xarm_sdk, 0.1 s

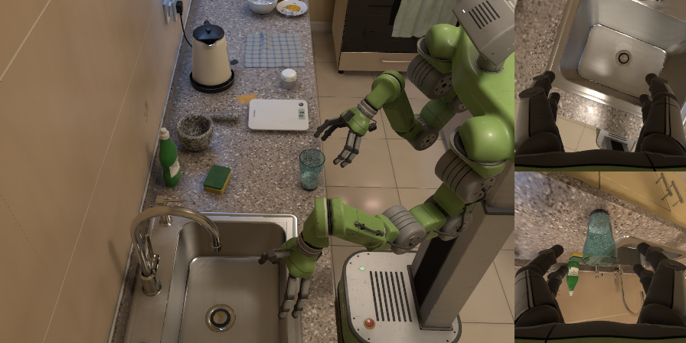R 374 -63 1046, 60 27 -75, -41 91 0, 107, tips 18 -61 146, 18 62 147, -18 62 147, -18 -62 147. L 537 431 1073, 39 13 -91, 32 -95 0, 126, tips 18 74 147, 18 -74 147, -18 -74 147, -18 74 147. Camera 573 1018 2112, 2 -68 -74, -100 -3 0
right.set_servo_cartesian([373.7, -62.7, 1046.4, 180.0, 41.0, -155.8])
right.set_gripper_position(721)
right.move_thumb(18.4, -61.1, 146.2)
right.move_index(18.4, 61.9, 146.6)
right.move_middle(-18.4, 61.9, 146.6)
right.move_ring(-18.4, -61.9, 146.6)
left.set_servo_cartesian([536.6, 430.8, 1072.7, 179.8, -24.2, 19.0])
left.set_gripper_position(850)
left.move_thumb(18.4, 74.0, 146.6)
left.move_index(18.4, -74.1, 146.5)
left.move_middle(-18.4, -74.1, 146.5)
left.move_ring(-18.4, 74.1, 146.5)

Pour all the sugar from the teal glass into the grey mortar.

right.set_servo_cartesian([390.7, -55.6, 1023.8, 180.0, 41.0, -155.3])
right.set_gripper_position(671)
right.move_thumb(18.4, -58.1, 146.2)
right.move_index(18.4, 56.9, 146.6)
right.move_middle(-18.4, 56.9, 146.6)
right.move_ring(-18.4, -56.9, 146.6)
left.set_servo_cartesian([536.9, 430.9, 1072.4, 179.7, -24.2, 19.0])
